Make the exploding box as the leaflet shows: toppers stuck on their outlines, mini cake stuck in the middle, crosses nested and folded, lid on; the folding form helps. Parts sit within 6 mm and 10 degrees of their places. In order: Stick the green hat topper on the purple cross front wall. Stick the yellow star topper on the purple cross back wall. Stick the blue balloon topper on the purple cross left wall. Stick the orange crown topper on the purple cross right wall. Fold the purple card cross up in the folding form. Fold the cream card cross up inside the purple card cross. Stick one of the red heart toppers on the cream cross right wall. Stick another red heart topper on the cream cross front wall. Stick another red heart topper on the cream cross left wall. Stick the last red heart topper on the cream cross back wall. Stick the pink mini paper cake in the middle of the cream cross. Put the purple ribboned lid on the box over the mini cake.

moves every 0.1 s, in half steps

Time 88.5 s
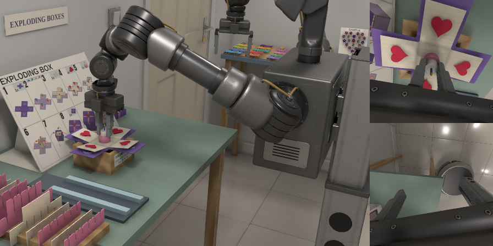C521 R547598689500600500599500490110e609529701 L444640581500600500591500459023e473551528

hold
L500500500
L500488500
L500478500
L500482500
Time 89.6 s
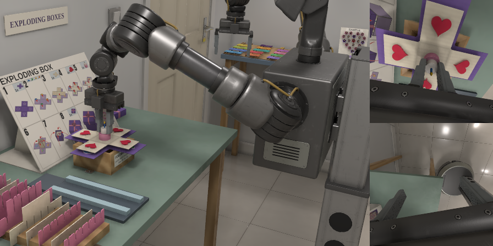C521 R548598689500600500600500490110e609529701 L444638581500600500591500459023e474550528

L500512500
L500512498
L500512498
L500512498
L500514498500502500500
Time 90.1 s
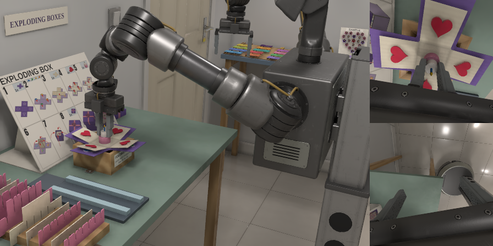C521 R548598689500600500599500490110e609529701 L444641581500600500591500459023e473552528

L498516498
L498516498
L498516498
L500518498
L500520498500500500497
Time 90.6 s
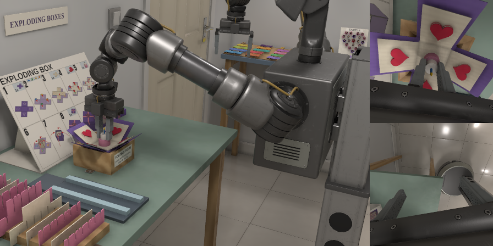C521 R548598689500600500600500490110e609529701 L444643581500600500591500458023e472553528

L500522498
L498522498
L500520498
L502520500
L502520500
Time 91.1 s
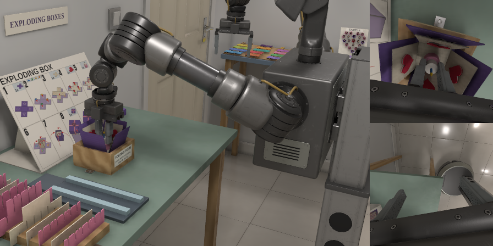C521 R548598689500600500600500490110e609529701 L443646581500600500591501459023e471555528

L502520500
L502526500
L500526498
L500520498
L500512498
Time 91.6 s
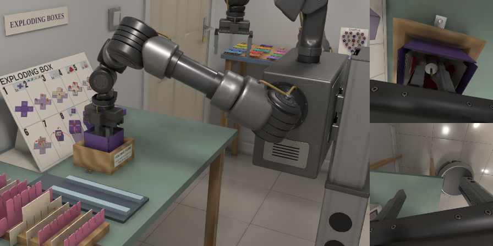C521 R547598689500600500599500490110e609529701 L443651581500600500591500458023e470558528

L502510500e494514499
L500512500e493516497
L500514500e494516499
L500512500e494514499
L500510500
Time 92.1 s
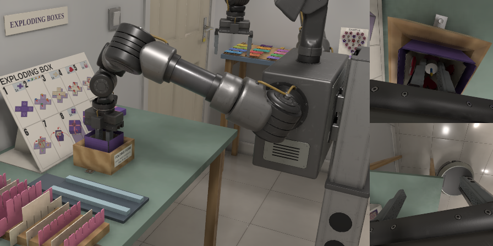C521 R547598689500600500599500490110e609529701 L444654580500600500591500458023e469561528

L500512500
L500512500
L500512500
hold
hold
L500502500500500500506
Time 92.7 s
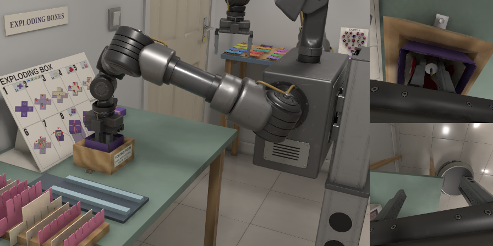C521 R548598689500600500600500490110e609529701 L443656581500600500591500458023e468563528

hold
hold
hold
L500500500
L500492500
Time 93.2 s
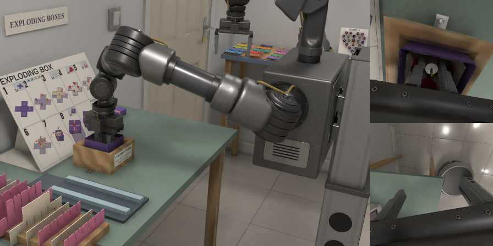C521 R548598689500600500600500490110e609529701 L443656581500600500591500458029e468563528

L500478500
L502454500
L502438500
L502430500
L500434500
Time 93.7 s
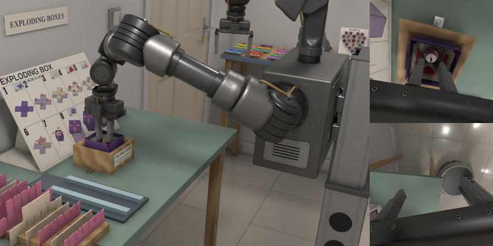C521 R548598689500600500599500490110e609529701 L444643581500600500591500459029e470556527

L500450500
L500470500
L500486500
hold
hold
hold
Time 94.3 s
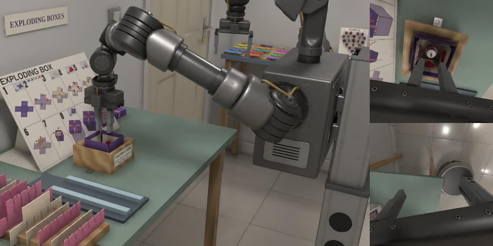C521 R547598689500600500600500490110e609529701 L444637581500600500591500458029e473552527

B501500505
B504500518
R498500498 L498502498 B509500535
L495502495 B513501551
R492500497 B515501561
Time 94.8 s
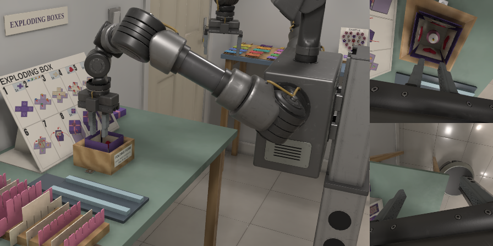C521 R537598686499600499600500497110e593529703 L441637571500600500594500465029e474552517

B516501566
R500498496 L502500498 B516501565
B515501560
B512501550
R502500502 B509500536
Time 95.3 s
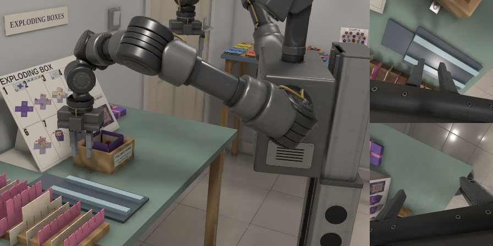C521 R499598668500600500597500522110e554529700 L436637533500600500599500490029e481552491

B505500518
L503498505
R507500506 L503496507
hold
hold
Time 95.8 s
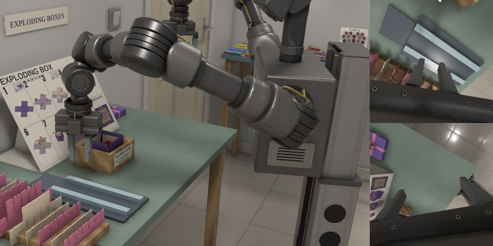C521 R496598666500600499597500525110e549529699 L436637529500600500600500493029e482552489

hold
R492500500500512500500 L502490482500500500540
R485500505500530500500 L508474461500500500540
R470500508500556500500e485488483 L515452430500498500540
R457500509500576500500e479484473 L521436402500498500540
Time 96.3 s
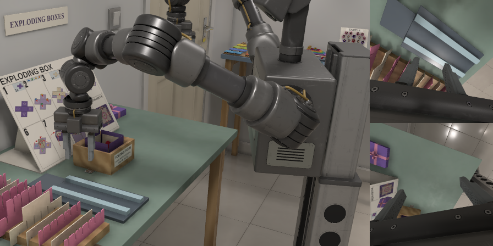C521 R493598667500600499599500511110e547529698 L437633523500600500600500493049e485548482

R447498511500594500500e469492475 L522426384500498500540
R442498514500604500500e457502479 L524422378500498500540
R439500518500608500500e459494471 L523422382e565450444
R439502520500606500500e460494469 L523428392e561450462
R439500518500606500500e455500470 L517444418
